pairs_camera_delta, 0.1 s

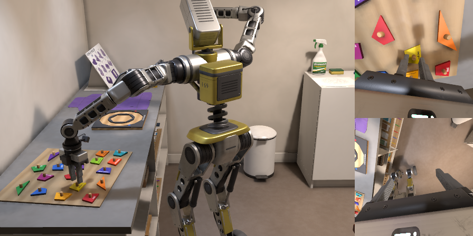R 141 -379 2264, 3 94 35, 83 -22 51, 110. L -388 234 1552, 3 93 35, 80 19 -57, 27. Base. Camera 794, -3 -94 -35

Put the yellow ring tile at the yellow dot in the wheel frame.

R: position x=+0 y=+0 z=+0 | L: position x=+0 y=+10 z=+3 rotation rx=-0.3 ry=+0.0 rz=+0.0 | base forward=+0 left=+0 turn_left=+0.0
